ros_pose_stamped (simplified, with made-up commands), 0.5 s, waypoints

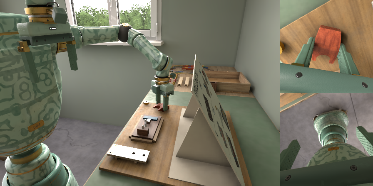R 347 -6 301, 0 0 -100, 0 -100 0, 110. L 485 412 32, 0 0 -100, 87 -50 0, 43. Base. Camera 760 -292 417, -45 81 -39, 88 47 -3
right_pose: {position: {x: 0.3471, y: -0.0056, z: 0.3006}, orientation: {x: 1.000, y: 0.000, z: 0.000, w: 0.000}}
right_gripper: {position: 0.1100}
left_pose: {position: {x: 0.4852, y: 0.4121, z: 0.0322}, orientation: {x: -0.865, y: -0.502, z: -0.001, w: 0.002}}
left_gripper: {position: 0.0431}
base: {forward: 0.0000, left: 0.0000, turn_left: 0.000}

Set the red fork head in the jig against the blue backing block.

right_pose: {position: {x: 0.3470, y: -0.0056, z: 0.3007}, orientation: {x: 1.000, y: 0.000, z: 0.000, w: 0.000}}
left_pose: {position: {x: 0.4859, y: 0.4122, z: 0.0509}, orientation: {x: -0.967, y: -0.256, z: -0.001, w: 0.003}}
left_gripper: {position: 0.0344}
base: {forward: 0.0001, left: -0.0002, turn_left: 0.000}
